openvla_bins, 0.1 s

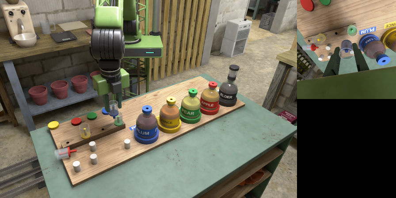R -125 36 813, -3 82 58, 84 -29 45, 34. Base. Camera 638, 2 -82 -58

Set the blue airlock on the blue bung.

143 120 122 128 128 128 1 128 128 128
